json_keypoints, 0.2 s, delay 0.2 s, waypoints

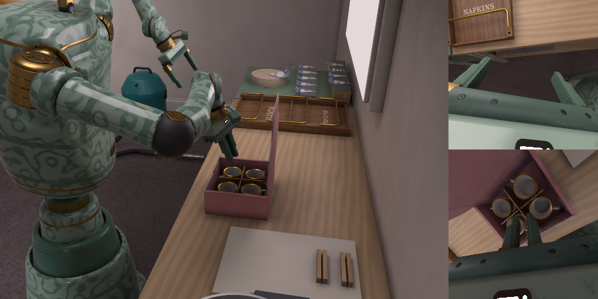R 495 -45 153, 33 0 -94, -59 -78 -21, 13. L 343 443 226, 52 2 -85, -43 -85 -28, 110. Base. Camera 460 -1130 726, 1 89 -46, 100 -1 0
{"right": {"points": [455.0, -45.3, 266.6, 504.6, -32.2, 156.9, 485.2, -57.9, 150.0]}, "left": {"points": [280.7, 440.3, 328.9, 314.8, 387.0, 208.0, 371.3, 498.1, 244.9]}, "base": [0.0, 0.0, 0.000]}

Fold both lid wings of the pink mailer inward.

{"right": {"points": [455.1, -45.8, 265.7, 504.6, -32.7, 156.0, 485.3, -58.4, 149.1]}, "left": {"points": [281.4, 440.3, 330.1, 314.6, 386.9, 209.0, 371.4, 498.1, 245.3]}, "base": [10.3, 67.1, -0.159]}
